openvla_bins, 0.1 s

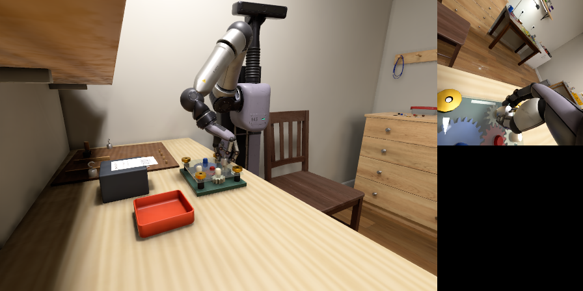R 20 40 622, 0 97 25, 97 6 -25, 16, tips 13 24 104, 19 51 105, 5 54 105, -8 36 47. Base. Camera 1043, 0 -97 -25

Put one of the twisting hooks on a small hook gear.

128 129 129 128 128 128 4 128 128 128 128 128 128 128 128 128 128 128 128 128 128 128
